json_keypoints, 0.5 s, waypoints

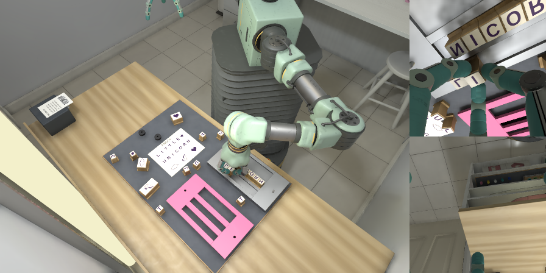R 423 -158 236, 0 0 -100, 0 100 0, 142, tips 0 -82 147, 71 41 147, -71 41 147. L 244 548 63, 3 -1 -100, -63 78 -3, 15, tips 0 13 146, 16 -8 146, -14 -7 147. Base. Camera 383 967 882, -6 -57 -82, -99 13 -1
{"right": {"points": [423.3, -157.8, 356.1, 423.1, -239.0, 236.1, 423.0, -76.9, 236.0], "thumb": [0.0, -81.8, 146.7], "index": [70.7, 40.8, 146.7], "middle": [-70.7, 40.8, 146.7]}, "left": {"points": [240.5, 548.7, 182.5, 233.3, 561.4, 62.1, 255.4, 534.1, 63.0], "thumb": [0.0, 13.1, 146.0], "index": [15.6, -7.8, 146.4], "middle": [-14.4, -7.2, 146.6]}, "base": [0.0, 0.0, 0.000]}

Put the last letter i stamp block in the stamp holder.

{"right": {"points": [423.3, -157.9, 356.0, 423.2, -238.9, 236.0, 423.1, -76.8, 236.0]}, "left": {"points": [241.7, 547.0, 175.1, 239.2, 554.1, 54.9, 252.0, 538.2, 55.4], "thumb": [0.0, 10.4, 145.0], "index": [9.2, -5.6, 143.9], "middle": [-7.9, -4.4, 144.0]}}
